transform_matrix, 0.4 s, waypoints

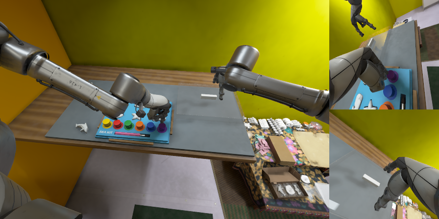R 738 -70 133, 2 0 -100, 99 16 2, 104, tips 9 -10 133, 25 112 135, 7 113 135, -11 43 71. L 515 146 84, 0 0 -100, -71 70 0, 0, tips 22 -49 91, 19 -54 135, 6 -47 83, -11 -43 77. Base. Head 15 46. Camera 115 22 575, 68 18 -71, 26 -96 0
right matrix: -0.160 0.987 0.022 0.738 0.987 0.160 0.001 -0.070 -0.003 0.022 -1.000 0.133; gripper: 0.104; thumb: 0.009 -0.010 0.133; index: 0.025 0.112 0.135; middle: 0.007 0.113 0.135; ring: -0.011 0.043 0.071
left matrix: -0.705 -0.710 0.002 0.515 -0.710 0.705 0.000 0.146 -0.001 -0.001 -1.000 0.084; gripper: 0.000; thumb: 0.022 -0.049 0.091; index: 0.019 -0.054 0.135; middle: 0.006 -0.047 0.083; ring: -0.011 -0.043 0.077
base: 0.000 0.000 0.000
head: 0.268 0.801

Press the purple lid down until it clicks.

right matrix: -0.160 0.987 0.022 0.739 0.987 0.160 0.000 -0.068 -0.003 0.022 -1.000 0.131; gripper: 0.093; thumb: 0.011 0.000 0.134; index: 0.026 0.106 0.135; middle: 0.007 0.106 0.135
left matrix: -0.705 -0.710 0.001 0.515 -0.710 0.705 0.000 0.146 -0.001 -0.001 -1.000 0.077; thumb: 0.022 -0.047 0.088; index: 0.019 -0.051 0.135; middle: 0.006 -0.047 0.080; ring: -0.011 -0.043 0.071
